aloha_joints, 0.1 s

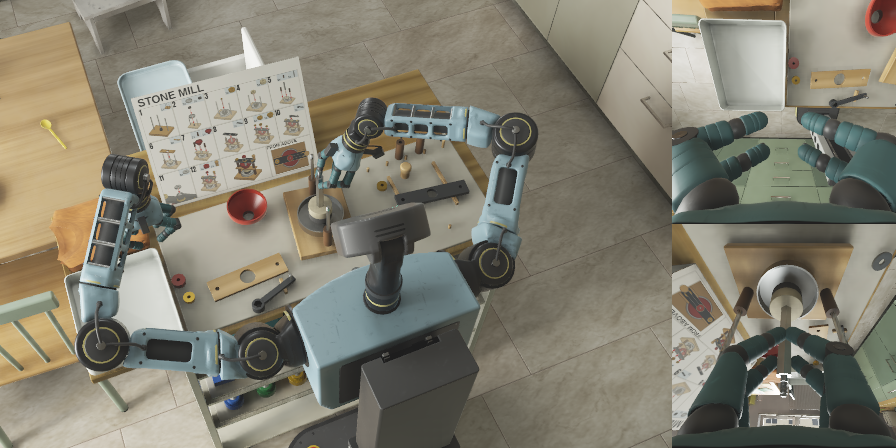R joints 115 42 -110 103 -63 60 61, 485 -67 182, 9 42 -90, -99 13 -4, 0, tips 18 -4 131, 19 9 131, -19 15 131, -19 -14 131. L joints 125 73 -95 104 -72 115 -55, 401 360 300, 0 0 -100, 0 -100 0, 28, tips 19 23 110, 19 -22 109, -19 -22 109, -19 22 109. Torso joints 715. Base. Camera -530 339 1649, 51 -21 -83, -38 -92 1
[2.183, 1.276, -1.650, 1.810, -1.260, 2.011, -0.969, 0.25, 0.019, 0.023, 0.110, 0.019, -0.022, 0.109, -0.019, -0.022, 0.109, -0.019, 0.022, 0.109, 2.008, 0.735, -1.919, 1.805, -1.095, 1.044, 1.064, 0.00, 0.018, -0.004, 0.131, 0.019, 0.009, 0.131, -0.019, 0.015, 0.131, -0.019, -0.014, 0.131, 0.715, 0.000, 0.000, 0.000]

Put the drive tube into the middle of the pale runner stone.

[2.183, 1.276, -1.650, 1.810, -1.260, 2.011, -0.968, 0.26, 0.019, 0.023, 0.110, 0.019, -0.022, 0.109, -0.019, -0.021, 0.109, -0.019, 0.022, 0.109, 2.008, 0.735, -1.919, 1.805, -1.095, 1.044, 1.065, 0.11, 0.018, -0.017, 0.132, 0.019, 0.019, 0.132, -0.019, 0.019, 0.131, -0.019, -0.019, 0.131, 0.715, 0.000, 0.000, 0.000]
